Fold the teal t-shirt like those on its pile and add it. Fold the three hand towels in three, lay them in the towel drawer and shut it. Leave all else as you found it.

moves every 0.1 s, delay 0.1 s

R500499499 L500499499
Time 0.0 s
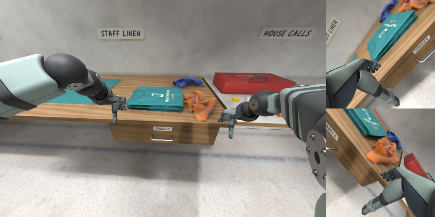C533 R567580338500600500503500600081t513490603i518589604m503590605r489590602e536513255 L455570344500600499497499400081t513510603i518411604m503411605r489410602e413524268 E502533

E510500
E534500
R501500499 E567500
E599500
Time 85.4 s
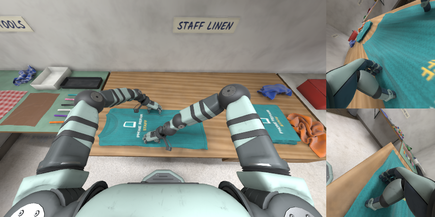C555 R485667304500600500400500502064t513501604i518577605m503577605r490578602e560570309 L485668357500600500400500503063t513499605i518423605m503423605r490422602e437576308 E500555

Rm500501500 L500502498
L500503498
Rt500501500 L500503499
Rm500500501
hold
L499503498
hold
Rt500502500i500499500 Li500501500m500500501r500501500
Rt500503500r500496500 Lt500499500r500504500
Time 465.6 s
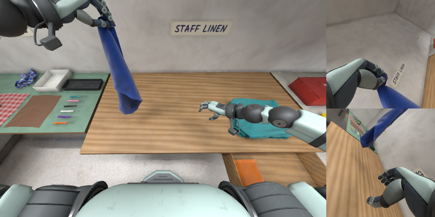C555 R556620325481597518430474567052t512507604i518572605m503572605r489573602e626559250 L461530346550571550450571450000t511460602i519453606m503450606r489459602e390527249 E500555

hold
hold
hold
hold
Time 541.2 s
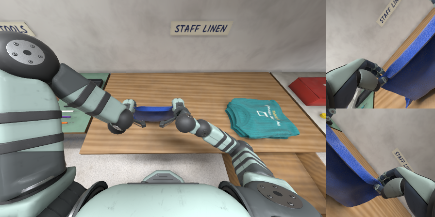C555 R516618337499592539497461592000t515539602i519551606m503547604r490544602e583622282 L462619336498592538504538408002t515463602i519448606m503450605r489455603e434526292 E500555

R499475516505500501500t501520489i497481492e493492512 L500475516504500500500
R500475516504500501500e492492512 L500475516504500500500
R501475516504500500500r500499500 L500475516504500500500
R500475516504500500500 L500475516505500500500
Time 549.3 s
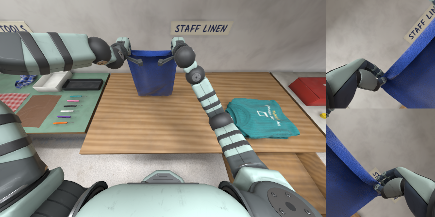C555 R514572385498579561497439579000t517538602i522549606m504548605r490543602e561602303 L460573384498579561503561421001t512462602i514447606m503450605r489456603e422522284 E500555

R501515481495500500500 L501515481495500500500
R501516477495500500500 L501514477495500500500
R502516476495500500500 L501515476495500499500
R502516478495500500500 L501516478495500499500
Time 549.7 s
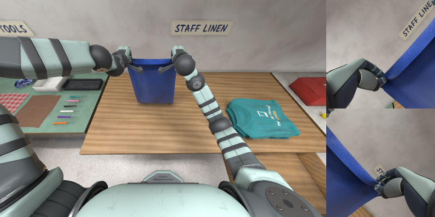C555 R515580377498583555497445583000t517538602i522549606m504548605r490543602e562609298 L460581376498584555503555417001t512462602i514448606m503450605r489456603e420521282 E500555

R501516479494500499500 L501517479494500500500
R501518479493500499500 L501519479493500500500e498502502
R501520478493500500500 L501520478493500500500e498503502
R501521478493500500500 L501521477493500500500e499503503
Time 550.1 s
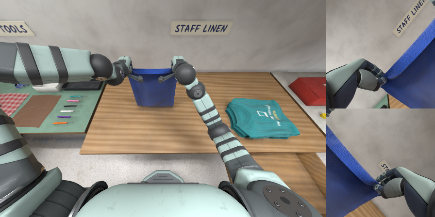C555 R515589368498588548497452588000t517538602i522549606m504548605r490543602e562615294 L460590367499588547503547412001t512463602i514448606m503450605r489456603e419521281 E500555

R501521478492500500500 L502520477493500500500t504479489e500503503
R501521477492500500500 L502521478492500500500
R501521478492500499500 L501522478492500500500m501509496
R501521479493500499500e504510491 L501521478492500500500
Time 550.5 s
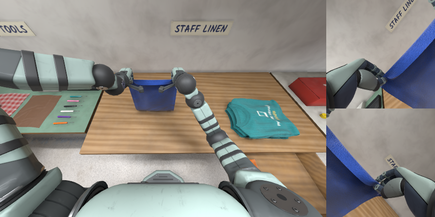C555 R515597360498592539497461592000t517538602i522549606m504548605r490543602e561620291 L461598359499592539503539408001t512463602i514448606m503450605r489456603e419522282 E500555

R501521478493500500500e508508492 L501521478492500500500
R502521477492500500500e508507492 L502521478492500500500
R502521478492500500500 L502521478493500500500
R501522477493500500500m500492497 L501522477493499500500
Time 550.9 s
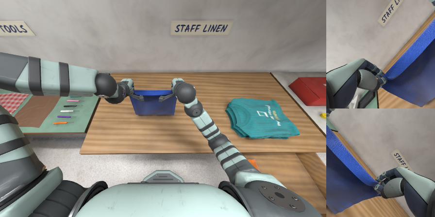C555 R516606350499596528496472596000t517538602i522549606m504548605r490543602e564624287 L461607349499596527503528404001t512463602i514448606m503450605r489456603e419523283 E500555

R501523476494500500500e511507489 L501524476493499499500
R501524476494500500500e513506489 L502524475494500499500
R501524476493500500500t500521488 L502524476494500500500
R501524476493500500500 L501524476494500500500
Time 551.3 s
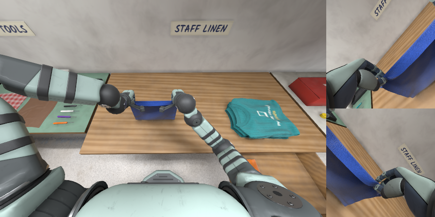C555 R516617340499598519496481598000t517538602i522549606m503547605r490543602e569627282 L462617339500598518504518402002t512464602i514448606m503451605r489456603e421525286 E500555

R501524476494500499500 L501524476494500500500
R501524476494500499500 L501524475494500500500
R501524476493500500500 L501524476493500500500
R501524475493500500500 L501524476493500500500i502519492
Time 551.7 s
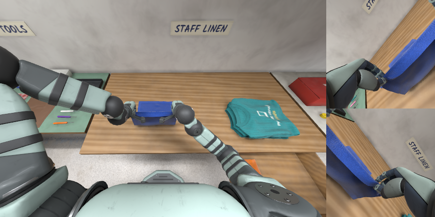C555 R516627330500600510496490599000t517538602i522549606m503547605r490543602e573631276 L462628329500600509504509401002t512464603i514448606m503451605r489456603e424528290 E500555

R501524475494500500500 L501524476494500500500
R501524476494500500500 L501524476494500500500
R501522478494500500500 L501522477494500500500
R500513486 L501514485t504477488
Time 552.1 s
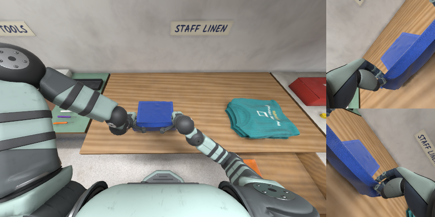C555 R517638320500600500496500600000t517538602i522549606m503547605r490543602e577634269 L462639319500600500504500400002t512464603i513449605m503451605r489456603e429533296 E500555

R500504494
hold
hold
hold
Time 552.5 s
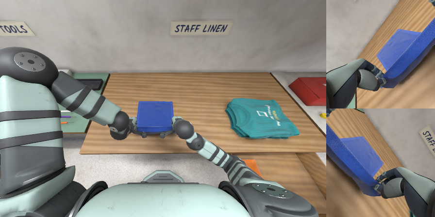C555 R517642316500600497496503600000t517538602i522549606m503547605r490543602e578634266 L462642315500600497504497400002t512464603i513449605m503451605r489456603e431536298 E500555

hold
hold
R499500500
hold
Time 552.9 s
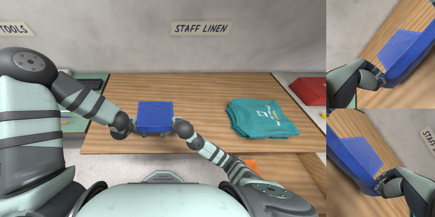C555 R517642316500600497496503600000t517538602i522549606m503547605r490543602e578634266 L462642315500600497504497400002t512464603i513449605m503451605r489456603e430535298 E500555

hold
hold
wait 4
R500504504499500500500 L500505505499500500500
R500509509 L500510510e486514504
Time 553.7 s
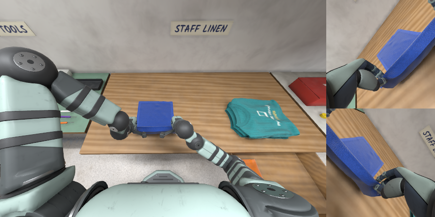C555 R516642316500600497496503600000t517538602i522549606m503547605r490543602e578634267 L462642315500600497504497400002t512464603i513449605m503451605r489456603e430535298 E500555

R499512511498500500500 L499513513498500499500e486517504
R499512511 L499513513e491515504
R500512510499500500500 L499512513499500500500e494513504
R501512510499500500500 L500512512499500500500
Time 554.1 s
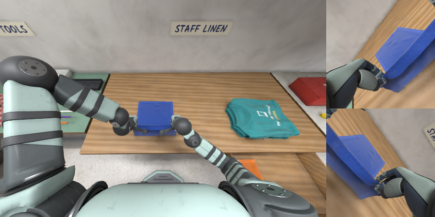C555 R516647322500600494496506600000t517538602i522549606m503547605r490543602e575636264 L462648321500600494504494400002t512464603i513449605m503451605r489456603e426543300 E500555

R500514511 L500514513499500500500
R499516513499500500500 L500515514499500500500
R500516514499500500500 L500516514499500500500
R500516514499500500500 L499516513499500500500
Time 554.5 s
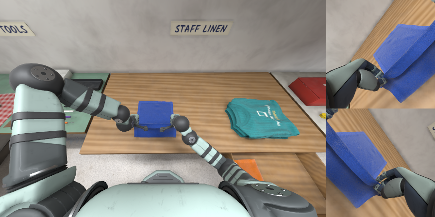C555 R516654327500600492496508600000t517538602i522549606m503547605r490543602e571638263 L462655327500600492504492400002t512464603i513449605m503451605r489456603e425548302 E500555

R500516514499500500500 L499516513499500500500
R499516513499500500500 L500516513499500500500
R499516513 L500516513499500500500
R500516513499500500500 L500515514
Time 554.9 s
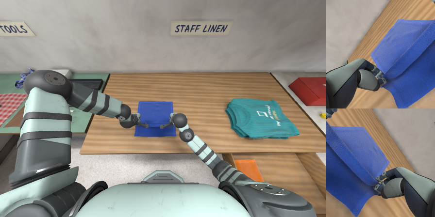C555 R516660333500600491496509599000t517538602i522549606m503547605r490543602e567640262 L462661332500600490504490401002t512465603i513449605m503451605r489456603e425553303 E500555

R500514510 L500513511
R500512507 L500511507
R500510506 L500511505
R500510506 L500511506500500500500
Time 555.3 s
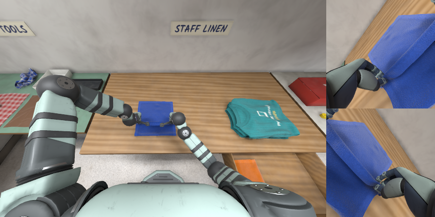C555 R516667337500599490496510599000t517538602i522549606m503547605r490543602e562641261 L462667337500599490504490401002t512465603i513449605m503451605r489456603e427558305 E500555

R500511506 L500511506
R500510506 L500510506
R501506503 L500506503
hold
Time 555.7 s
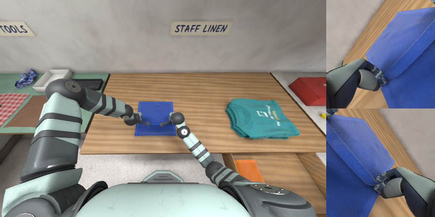C555 R516671340500599490496510599000t517538602i522549606m503547605r490543602e560641261 L462673340500599489504489401002t512465603i513449605m503451605r489456603e428562306 E500555

hold
hold
R500499500e503499504 L500499501
R500500502501500500500t499518491i495484494m501494497r500501500 L500500502t503481490i503517493m501507497
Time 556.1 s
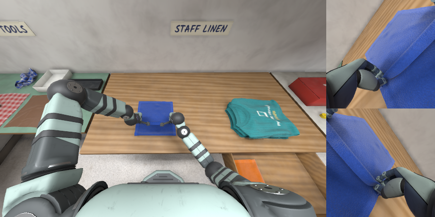C555 R515672341500599490496510599000t517538602i522549606m503547605r490543602e560641261 L462673341500599490504490401002t512465603i513449605m503451605r489456603e428563306 E500555

R501500503t497505498i495492497m501498499r499504500 L500500502501500500500t502492497i503510497m501503499r500496500
R500501502501501500500t496495502i496497499m500501500r500506500 L500500502t500504501i503503499m500499500r500494500
R500500502t497488502i498503499m500506500r500509500 L500500502501500500500t499509501i502498500m500496500r501494499
R500500502501500500500t497491502i498499499m500502500r500504500 L501501502501500500500t499507501i502500500m500498500
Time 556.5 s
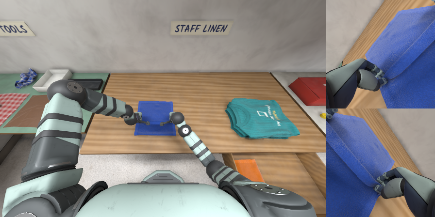C555 R516672342500600491497509600003t514534604i519550606m503549606r490547602e561640262 L461673342500600490504490401005t514468604i516449605m503450605r489452603e428563306 E500555

R500500502t498491501i498503500m500504500r500505500 L501501502501500500500t499509501i502496500m500496500r500495500
R500500502501500500500t499497500i499502500m500501500r500502500 L500500502501500500500t500504500i501498500m500498500r500497500
R500500502501500500500t500496500i500505500m500504500r500505500 L500500502502500500500t500505500i500495500m500495500r500494500
R500500502501500500500t500501500i501501500m500501500r500501500 L500500502t500501500i500499500m500499500r500498500
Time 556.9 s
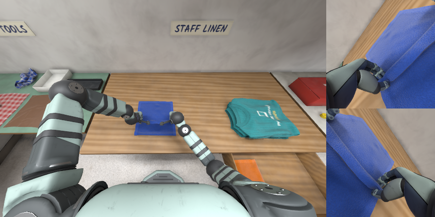C555 R515672343500600492497508600015t512525605i517552605m503553605r490552602e561640262 L461673343500600492504492400016t512476604i518447605m503447605r490447602e428563306 E500555

R500500506502500500500t500497500i501504500m500503500r500504500e501497506 L500500505501500500500t500503500i500496500m500496500r500495500
R500500509t500499500i500501500m500501500r500501500e501496509 L500500509501500500500t500501500i500498500m500498500r500498500
R500500511501500500500t500495500i500505500m500504500r500505500e499496509 L500500512t500503500i500497500m500497500r500497500
R500499511501500501500t500499500i500501500m500501500r500501500e497497509 L500499512502500500500
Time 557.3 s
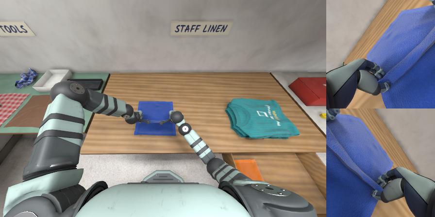C555 R515673347500600494497506600020t512523605i518555605m503555605r490556602e562639266 L461674346500600494504494400023t512479604i518443605m503443605r490442602e429565307 E500555

R499499512502500501500t500497500i500503500m500504500r500503500 L500499511t500503500i500498500m500498500r500498500
R500499511502500500500t500499500i500501500m500501500r500501500 L500499511502500500500
R500499511t500497500i500503500m500503500r500503500 L500499511r500499500
R500500511501500500500t501499500i500501500m500501500r500501500 L499499511t501501500i500499500m500499500r500499500
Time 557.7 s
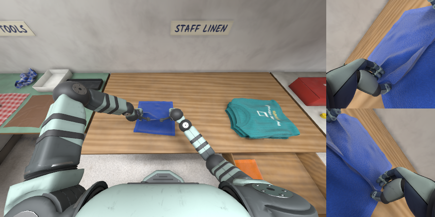C555 R515673351500600496497504600025t512520605i518558605m503559605r489559602e561638268 L461674351501600496504496400029t512482604i518441605m503441605r490440602e430565307 E500555

R500499511502500500500t501498500i500502500m500502500r500502500e500494511 L499500511501500500500r500499500
R500499511i500501500m500501500r500501500e502493512 L500500511502500500500i500499500m500499500r500499500
R500500511501500500500i500501500m500501500e500493511 L500499511502500500500m500499500r500499500
R500500511501500500500t500499500i500501500m500501500r500501500e498493511 L500499511502500500500t500501500i500499500m500499500r500499500
